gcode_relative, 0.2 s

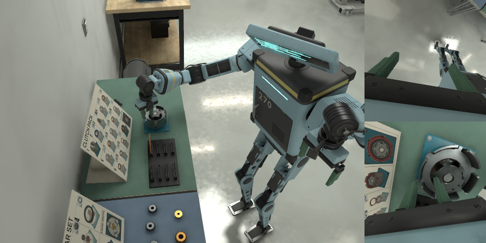R 563 -387 97, 5 -1 -100, -98 -18 -4, 36. L 275 408 446, 0 0 -100, 0 -100 0, 110. Base. Camera 879 732 1217, -29 -63 -71, -90 43 -1

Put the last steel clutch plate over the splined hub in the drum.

T1 G91 G1 X-0.3 Y5.2 Z1.5 A-0.7 B-1.7 C0.0 S40.0
